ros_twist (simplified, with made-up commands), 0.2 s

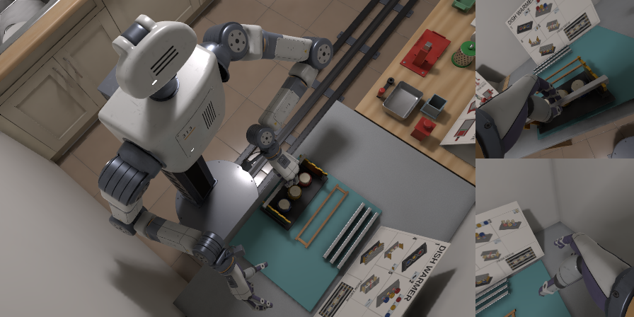R 471 -245 206, 57 42 -70, 58 -82 -2, 96, tips 15 -11 123, 23 104 125, 7 105 125, -10 40 66, -22 39 60. L 344 92 105, 7 -6 -100, -99 9 -7, 7, tips 15 -36 124, 24 -57 125, 5 -58 124, -10 -42 56, -22 -41 51. Base. Camera 510 -263 1421, -25 24 -94, 84 54 -9

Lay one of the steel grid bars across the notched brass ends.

right_twist: {linear: {x: 0.000, y: 0.000, z: 0.000}, angular: {x: 0.00, y: 0.00, z: 0.00}}
right_gripper: {position: 0.096}
right_thumb: {thumb_x: 0.000, thumb_y: 0.000, thumb_z: 0.000}
right_index: {index_x: 0.000, index_y: 0.000, index_z: 0.000}
right_middle: {middle_x: 0.000, middle_y: 0.000, middle_z: 0.000}
right_ring: {ring_x: 0.000, ring_y: 0.000, ring_z: 0.000}
right_little: {little_x: 0.000, little_y: 0.000, little_z: 0.000}
left_twist: {linear: {x: 0.000, y: 0.000, z: 0.000}, angular: {x: 0.00, y: 0.00, z: 0.00}}
left_gripper: {position: 0.000}
left_thumb: {thumb_x: -0.007, thumb_y: 0.084, thumb_z: 0.036}
left_index: {index_x: 0.006, index_y: -0.039, index_z: 0.016}
left_middle: {middle_x: 0.001, middle_y: -0.035, middle_z: 0.016}
left_ring: {ring_x: 0.002, ring_y: -0.007, ring_z: -0.003}
left_little: {little_x: 0.000, little_y: 0.000, little_z: 0.000}
cmd_vel: {linear: {x: 0.000, y: 0.000}, angular: {z: 0.00}}
